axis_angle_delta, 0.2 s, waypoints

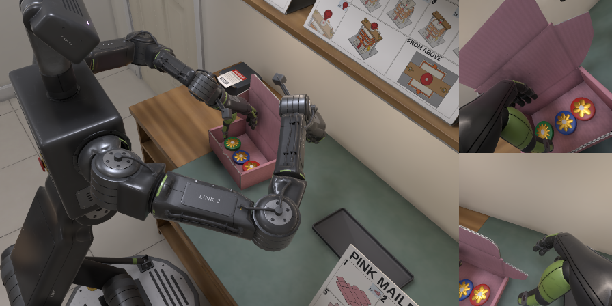R 555 -151 1007, -10 35 -93, 99 -5 -13, 79, tips 15 0 125, 24 94 125, 6 94 125, -10 40 66, -22 39 60. L 483 35 915, 1 1 -100, -100 4 -1, 78, tips 15 0 125, 21 -93 126, 4 -93 126, -12 -94 122, -28 -95 107. Base. Camera -70 -857 1893, 35 60 -72, 86 -51 -1

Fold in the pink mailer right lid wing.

right position: 5.1 0.1 -0.3; rotation: -0.20 -0.91 -0.37 0.5; gripper: 7.9; thumb: 0.0 0.0 0.0; index: 0.0 0.0 0.0; middle: 0.0 -0.1 0.1; ring: 0.0 0.0 0.0; little: 0.0 0.0 0.0
left position: 0.0 0.0 -1.9; rotation: -0.65 -0.64 -0.41 0.2; gripper: 7.8; thumb: 0.0 0.0 0.0; index: 0.0 0.0 0.0; middle: 0.0 0.0 0.0; ring: 0.0 0.1 0.1; little: 0.1 0.0 0.0
base: 0.0 0.0 0.0
